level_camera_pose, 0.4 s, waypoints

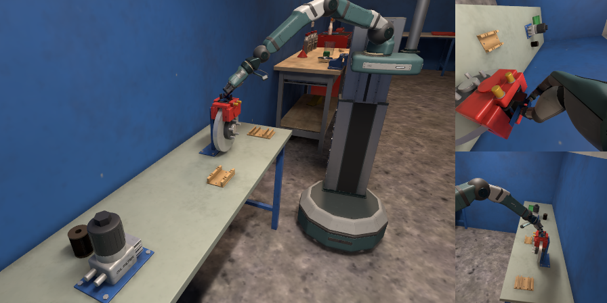R -11 373 1303, -52 77 37, -54 3 -84, 6, tips 16 31 124, 15 60 126, 7 45 63. Base. Camera 671, -1 46 89, 100 1 0
R497593576448577537446503416006t500500500i500500500m500500500 B500500500

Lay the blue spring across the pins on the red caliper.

R497596575447577537446503416000t500508498i501491497
